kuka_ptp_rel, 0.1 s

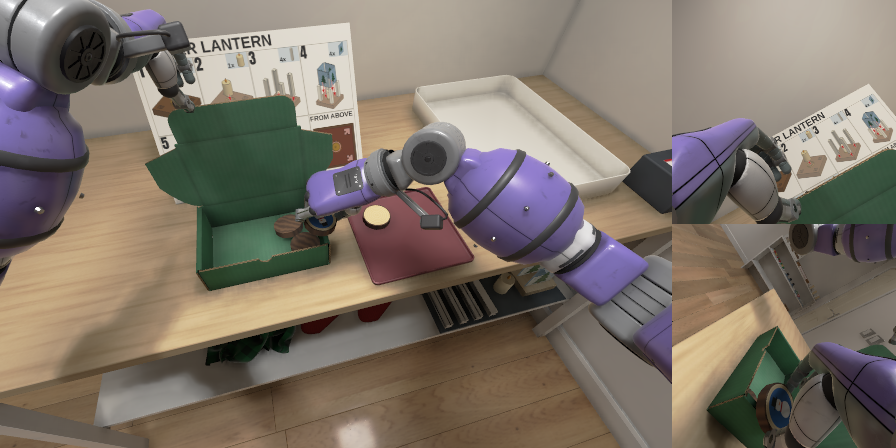R joints 60 40 -36 106 74 -59 -61, 521 -80 93, 42 16 -89, -1 99 17, 31, tips 15 17 125, 14 80 125, 6 45 63, -11 43 56. L joints 82 23 -35 111 21 -88 45, 622 80 287, 36 -15 -92, -93 0 -36, 30, tips 15 -24 124, 21 -70 125, 4 -69 125, -12 -70 122. Torso joints 395. Base. Head -14 51. Camera 172 -19 508, 61 -15 -78, -24 -97 0

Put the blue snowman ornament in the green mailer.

R: PTP_REL {A1 -0.01, A2 0.01, A3 0.03, A4 -0.08, A5 0.09, A6 0.01, A7 -0.10}
R: GRIP(15.0)
L: PTP_REL {A1 0.03, A2 -0.08, A3 0.01, A4 -0.08, A5 0.12, A6 -0.04, A7 -0.02}
